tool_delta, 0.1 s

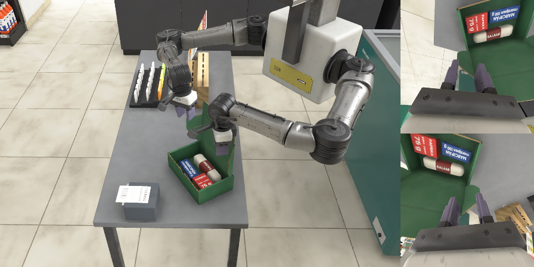R -52 862 1132, 11 99 1, -82 8 56, 35. L 72 855 938, 1 100 7, -15 -7 99, 35. Base. Camera 1108, 0 65 76, 100 0 0

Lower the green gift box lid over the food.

R491519493505515491526 L482474495496519505538 B500500500
